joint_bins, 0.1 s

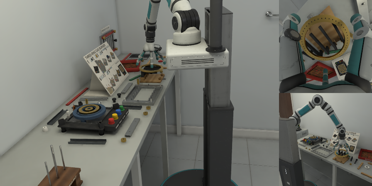R joints 67 47 99 5 32 -62, 287 -506 124, 6 -1 -100, 98 -17 6, 158, tips 0 -99 141, 94 -31 141, 58 80 141, -59 80 141, -94 -30 141. Torso joints 869. Base. Camera 146 1563 735, 11 -92 -37, -99 -8 -8

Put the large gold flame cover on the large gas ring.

128 132 127 128 126 127 255 128 128 128 128 128 128 128 128 128 128 128 128 128 128 128 128 128 128 128
